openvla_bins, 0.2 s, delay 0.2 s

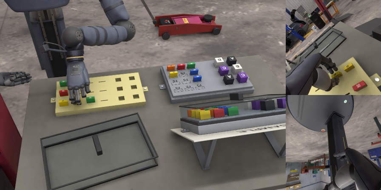R -604 -91 1485, 95 -31 3, 1 14 99, 96, tips 15 -12 123, 21 106 124, 4 106 125, -13 107 122, -28 104 102. L -242 12 1061, -1 74 68, -17 -67 73, 16, tips 15 -32 124, 24 -63 125, 6 -62 125, -10 -41 66, -21 -40 60. Base. Camera 1666, 0 -71 -70

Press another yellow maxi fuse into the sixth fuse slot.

128 128 128 128 128 128 255 128 128 128 128 128 128 128 128 128 128 128 128 128 128 128 128 128 128 128 128 128 43 128 128 128 128 128 128 128 128 128 128 128 128 128 128 128 128 128 128
